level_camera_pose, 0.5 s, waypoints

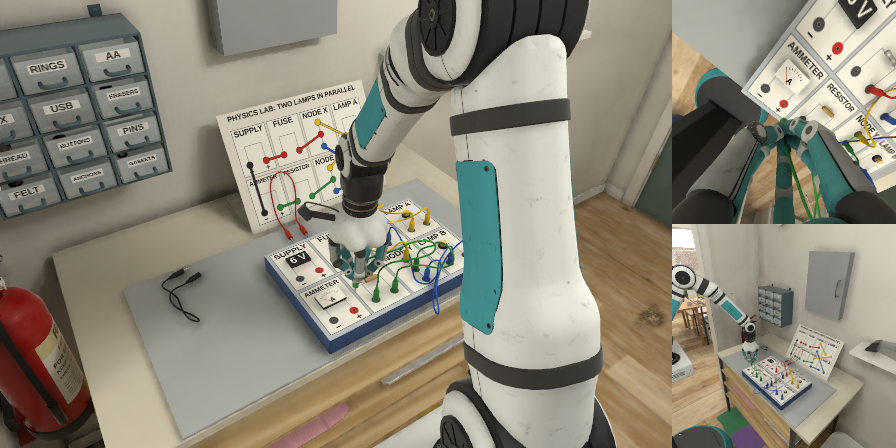R 45 649 655, 0 100 0, 94 0 35, 1, tips 0 -8 147, 12 -3 148, 5 8 147, -5 7 147, -11 -3 148. Base. Camera 811, 1 63 77, 100 -1 0
R511662414500600500594500535001t500500500i500500500m500500500r500500500l500500500 B500500500

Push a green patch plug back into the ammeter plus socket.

R511671414500600500593500536003t500524482i494501497m497487493r504486492l506502497
